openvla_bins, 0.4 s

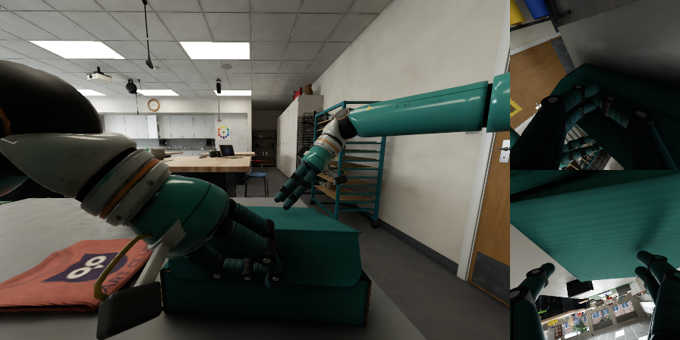R 71 68 413, -64 77 1, -15 -12 -98, 109, tips 0 -64 145, 12 63 147, -12 63 147. L 12 114 197, 70 62 35, -71 58 39, 0, tips 0 6 145, 12 -3 146, -12 -4 146. Base. Head -3 8. Camera 240, 0 -99 -14

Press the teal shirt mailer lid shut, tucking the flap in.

128 130 136 123 134 131 221 128 128 128 128 128 128 128 128 128 128 128 128 128 128 128 1 128 128 128 128 128 128 128 128 128 128 128 128 128 128
